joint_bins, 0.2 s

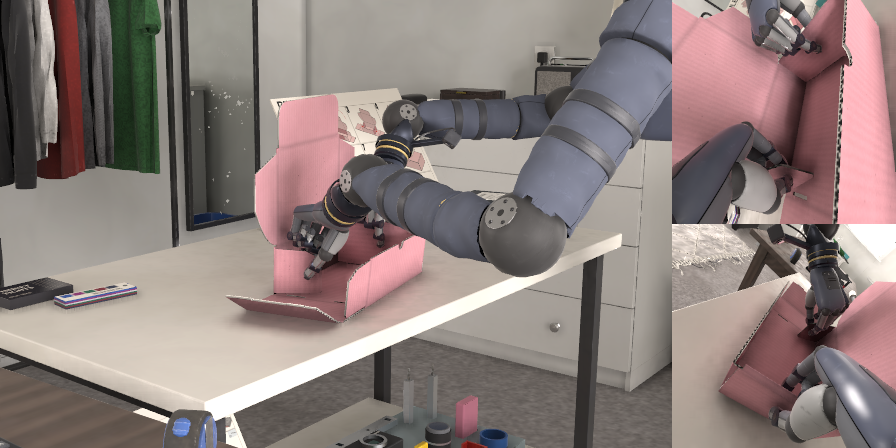R joints 49 28 -58 77 85 -65 -54, 542 -68 52, 0 4 -100, 6 100 4, 4, tips 15 32 124, 16 57 124, 6 45 64, -10 42 58, -21 40 53. L joints 24 32 -39 97 36 -43 -22, 582 134 39, 40 5 -91, -57 80 -21, 0, tips 14 -43 121, 17 -54 124, 6 -45 62, -10 -43 56, -22 -42 51. Torso joints 720. Base. Camera -44 1423 413, 40 -89 -21, -91 -41 0

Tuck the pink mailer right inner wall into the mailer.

128 128 128 128 128 128 128 0 130 144 120 132 113 119 128 128 128 128 128 128 128 129 127 128 128 128 128 128 128 128 0 128 128 128 128 128 128 128 128 128 128 128 128 128 128 128 128 128 128 128
